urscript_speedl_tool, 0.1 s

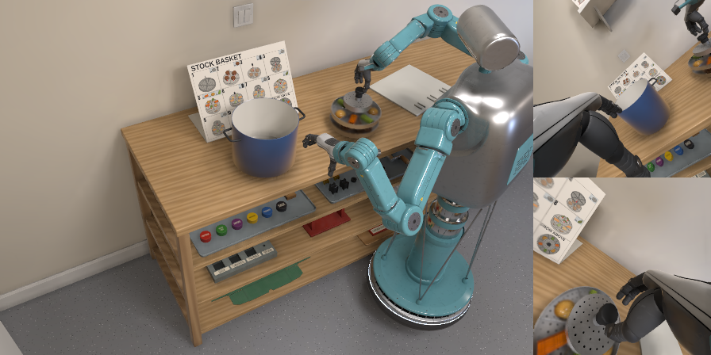R 405 1096 1628, 0 100 0, -23 0 97, 46, tips 15 16 124, 24 77 126, 6 77 126. L 197 1036 1135, -20 94 28, 56 34 -76, 96, tips 15 12 123, 21 -106 124, 4 -106 125. Base. Camera 2128, 2 70 71, 100 -3 0

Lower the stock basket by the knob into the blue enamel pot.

speedl(in_tool([-0.166, 0.061, -0.114, 0.00, 0.00, 0.00]), a=5) # right
rq_move(132) # right
set_thumb([0.000, 0.000, 0.000]) # right
set_index([0.000, 0.000, 0.000]) # right
set_middle([0.000, 0.000, 0.000]) # right
speedl(in_tool([0.000, 0.000, 0.000, 0.00, 0.00, 0.00]), a=5) # left
rq_move(0) # left
set_thumb([0.000, 0.000, 0.000]) # left
set_index([0.000, 0.000, 0.000]) # left
set_middle([0.000, 0.000, 0.000]) # left
set_base([0.000, 0.000, 0.00])
